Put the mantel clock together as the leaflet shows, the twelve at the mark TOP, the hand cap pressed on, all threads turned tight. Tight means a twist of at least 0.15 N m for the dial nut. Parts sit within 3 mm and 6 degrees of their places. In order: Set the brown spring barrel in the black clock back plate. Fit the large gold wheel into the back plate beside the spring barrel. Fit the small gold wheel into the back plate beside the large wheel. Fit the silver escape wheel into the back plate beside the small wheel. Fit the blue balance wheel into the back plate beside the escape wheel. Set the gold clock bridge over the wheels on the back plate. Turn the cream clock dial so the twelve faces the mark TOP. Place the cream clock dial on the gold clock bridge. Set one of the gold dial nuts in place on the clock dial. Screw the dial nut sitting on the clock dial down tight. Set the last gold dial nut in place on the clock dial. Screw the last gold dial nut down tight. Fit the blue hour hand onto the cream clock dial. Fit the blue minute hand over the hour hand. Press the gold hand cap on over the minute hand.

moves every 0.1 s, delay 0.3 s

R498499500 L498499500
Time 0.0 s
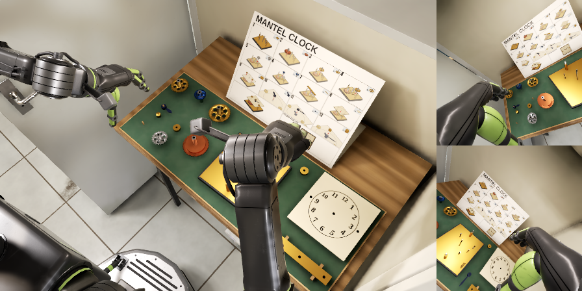C560 R512657329499600499555501584096t515488623i521606624m504606625r487607622l472604602e501658253 L432668377500600500445500416096t515512623i521394624m504394625r487393622l472396602e350636389

hold
Li501500500r500511501l500502501
Li502500500m501500500r500542494l502524507
Li502500500m502500500r502563467l506554496
Lr503549448l507560468
Ll505537455
Ll501510466
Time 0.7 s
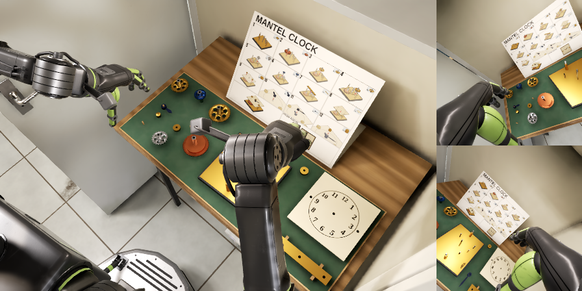C560 R511657329499600499555501584096t515488623i521606624m504606625r487607622l472604602e501658253 L432668377500600500445500416096t515512623i523395624m505394625r488439612l474425609e350636389

hold
Lr500500498l500498495
Lr500499496l501499497
Ri501500500r500489501l500498501
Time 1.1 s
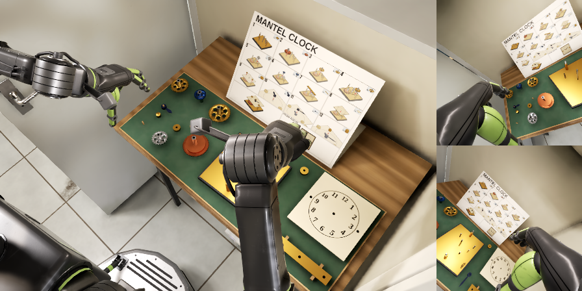C560 R511657329499600499555501584096t515488623i521606624m504606625r487607622l472604602e501658253 L432668377500600500445500416096t515512623i523394624m506394625r490460570l478462563e350636389

Ri502500500m501500500r500458494l502476507 Lr500500498l500500499
Ri502500500m502500500r502437467l506446496 Lr500500499
Rm502500500r503451448l507440468
Rr502479458l505463455
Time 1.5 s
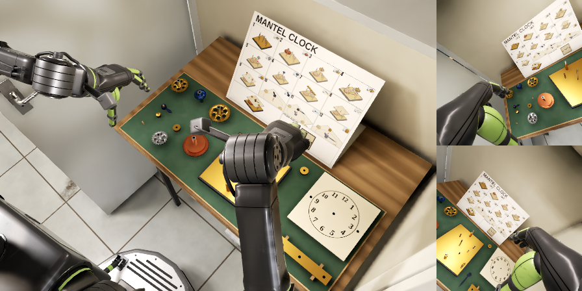C560 R511657330499600499555501584096t515488623i522605624m504606625r487588622l472597606e501658253 L432668377500600500445500416096t515512623i523394624m506394625r490460567l479461560e350636389

Rl501490466
hold
Rr500500498l500502495
R498496499r500500498l500501497 L499497499
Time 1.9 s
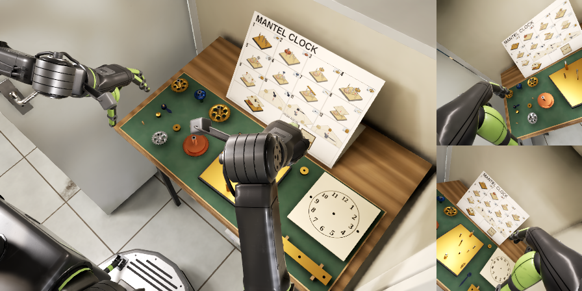C560 R511657329499600499555501584096t515488623i523606624m506606625r490540571l479538566e501658253 L432668377500600500445500416096t515512623i523394624m506394625r490460566l479461560e350636389

R498490499r500500498l501500498e500491500 L499490499e501491500
R498481500r500500498e500483499 L498482499e501482500
R498475500r500500498e500477500 L498475500e500477500
R499472500e500476502 L498472500e501476499
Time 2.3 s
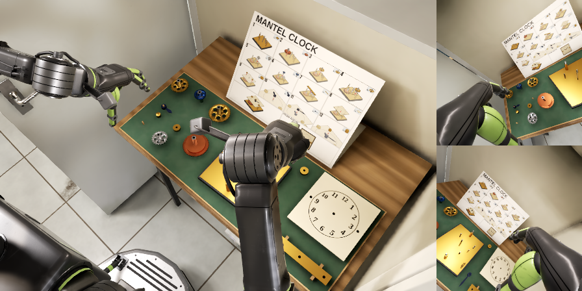C560 R511655329499600499555501584096t515488623i523606624m506606625r490539568l478539560e501657253 L432667377500600500445500416096t515512623i523394624m506394625r490460566l479461560e350635389

R499472499r500501499e500476502 L498472500e501476499
R498475499e500477500 L498476499e501478500
R498478499e500479499 L498478499e501479500
R498479499e500480499 L498479499e501479500
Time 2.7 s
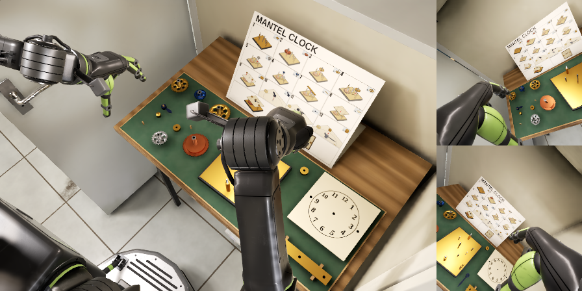C560 R512644330499600499555501584096t515488623i523606624m506606625r490540567l479539560e501646254 L432656377500600500445500416096t515512623i523394624m506394625r490460566l479461560e350625389

R498483500e501482498 L499484500e500481501
R498491500e501490498 L499492500e500489501
hold
hold
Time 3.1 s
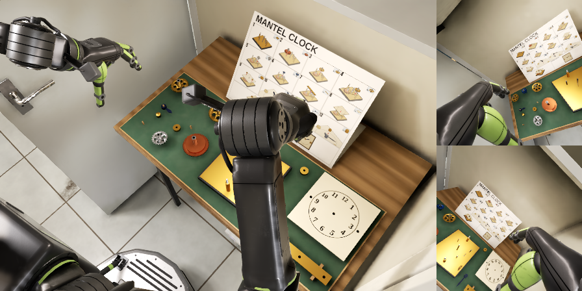C560 R512635329499600499555501584096t515488623i523606624m506606625r490540566l479539560e501638253 L432647377500600500445500416096t515512623i523394624m506394625r490460566l479461560e350616389

hold
hold
hold
L498499500
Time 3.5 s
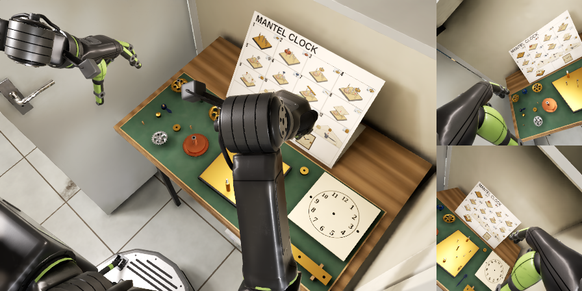C560 R512635329499600499555501584096t515488623i523606624m506606625r490540567l479539560e501637253 L432647377500600500445500416096t515512623i523394624m506394625r490460566l479461560e350615389

L499501501500501500500
L500505503500502500500e503509506
L502509505500503499500e505516510
L503512508500504499500e506521512
L504515510500504499500e506526513
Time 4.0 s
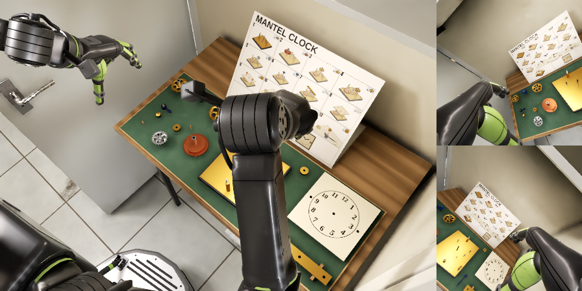C560 R512635329499600499555501584096t515488623i523606624m506606625r490540567l479539560e501637253 L432648377500600500444500417096t515512623i523394624m506394625r490460566l479461560e350616390

L505519511499505499500e506531514
L505522512499505499500e506536514
L504524514500504499500e505541514
L502527516500504498500e503546513
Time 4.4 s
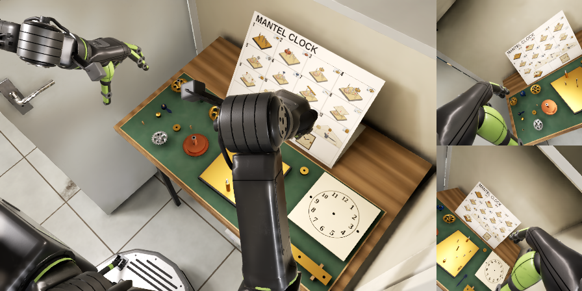C560 R512635330499600499555501584096t515488623i523606624m506606625r490540567l479539560e501637253 L435655381501600499439500421096t515512623i523394624m506394625r490460566l479461560e352627396

L501530518499503498500e499549512
L499532519499502498500e498551509
L497533520500501498500e498553506
L495535521500500498500e495554502
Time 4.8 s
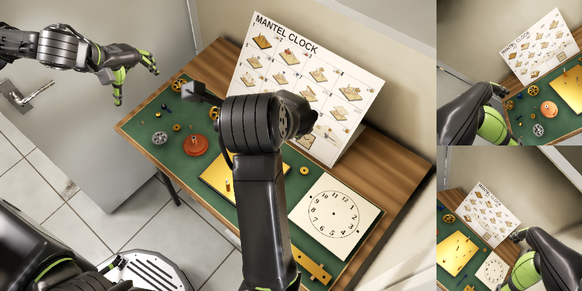C560 R512635329499600499555501584096t515488623i523606624m506606625r490540567l479539560e501637253 L437667389503600498434501425096t515512623i523394624m506394625r490460566l479461560e353646401

L492537521500498499500e492552499
L488537520501497500500e490549496
L485537519501496500500e489547493
L484535517501496501500e488543491
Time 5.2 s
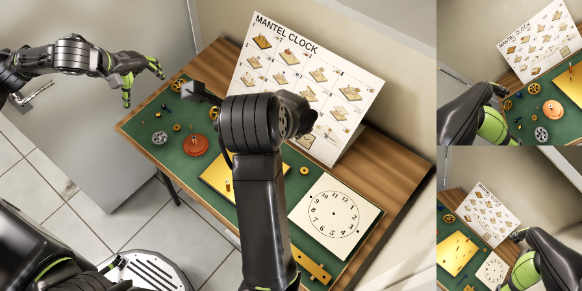C560 R512635329499600499555501584096t515488623i523606624m506606625r490540567l479539560e501637253 L436682398506600497435502424096t515512623i523394624m506394625r490460566l479461560e351669402

L482533516501496502500e489539489
L482531514501495502500e489535488
L482528512500495502500e489529489
L483524510500496502500e490524490
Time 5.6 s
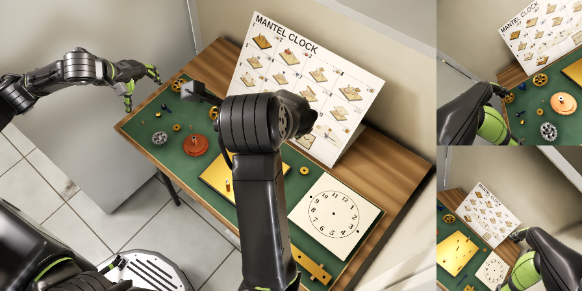C560 R511635329499600499555501584096t515488623i523606624m506606625r490540567l479539560e501637253 L429698406504600499439502421096t515512623i523394624m506394625r490460566l479461560e346687399

L485520507501497503500e492519491
L488514505501498502500e494513493
L492508503501498501500e496508496
L495503501e499504498
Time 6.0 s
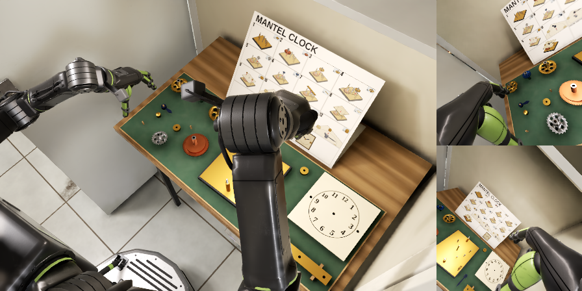C560 R512635329499600499555501584096t515488623i523606624m506606625r490540567l479539560e501637253 L423709411501600499444500417096t515512623i523394624m506394625r490460566l479461560e341698394

hold
hold
hold
hold
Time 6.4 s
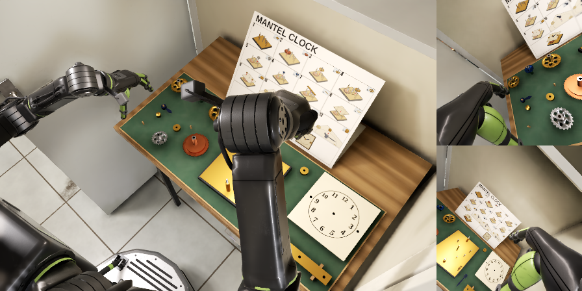C560 R512635329499600499555501584096t515488623i523606624m506606625r490540567l479539560e501637253 L421711412500600500446500416096t515512623i523394624m506394625r490460566l479461560e340701393

hold
hold
L497498499
hold
L498499500
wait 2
R498499500
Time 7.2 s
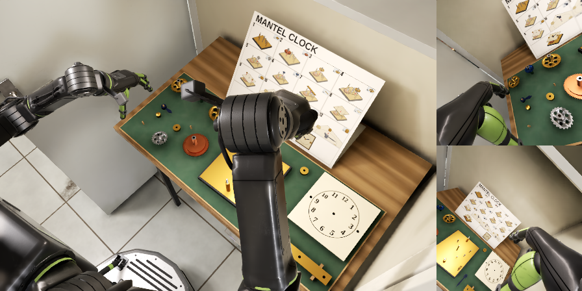C560 R512635329499600499555501584096t515488623i523606624m506606625r490540567l479539560e501637253 L420711412500600500446500416096t515512623i523394624m506394625r490460566l479461560e340701393

R497501503501500501500
R494505508504501504500
R491509514506502507500
R489514519508502510500e502507499
R485518524510503513500e502509497
R481520527511504517500e502510496
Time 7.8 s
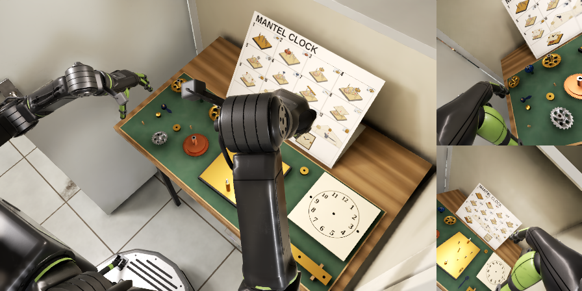C560 R510637332495600503556500583096t515488623i523606624m506606625r490540567l479539560e501638253 L420711412500600500446500416096t515512623i523394624m506394625r490460566l479461560e340701393

R476522529512505522500e502511496
R472523529513506526500e502514495
R470523528513508531500e502516494
R468522526512510535500e501515492
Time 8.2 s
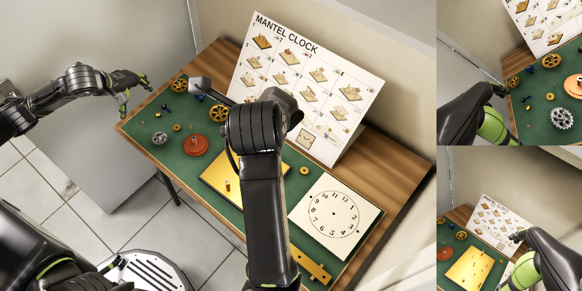C560 R503645344475595518560501580096t515488623i523606624m506606625r490540567l479539560e502642251 L420711412500600500445500416096t515512623i523394624m506394625r490460566l479461560e340700393

R468520523511512539500e500514490
R469517520510513544500e500516490
R474514517508514547500e500517491
R480512513506516549500e499516490
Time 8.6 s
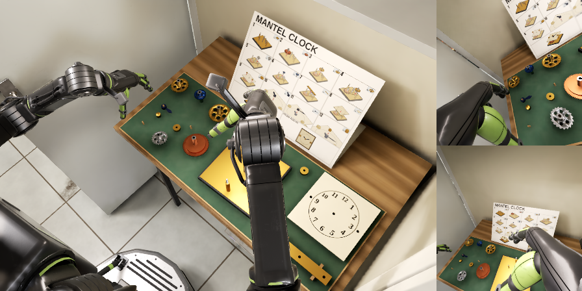C560 R489654356439569539566517573096t515488623i523606624m506606625r490540567l479539560e502649248 L420711412500600500446500416096t515512623i523394624m506394625r490460566l479461560e340701393

R487512509504517550500e498514489
R494512505503518550500e497511488
R500513502501518549500
R506515499500519548500
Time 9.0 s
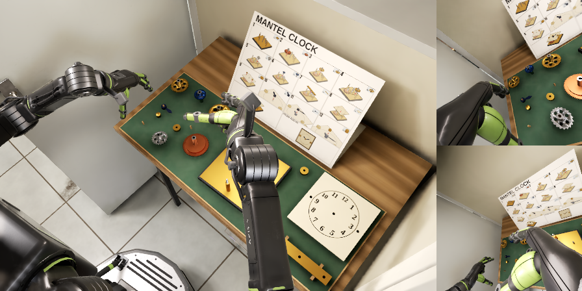C560 R479659364421512560556554562096t515488623i523606624m506606625r490540566l479539560e502655244 L420711412500600500445500416096t515512623i523394624m506394625r490460566l479461560e340701393

R511517496500518545500
R513518493500518543500
R515519491499517538500
R514519490499515532500
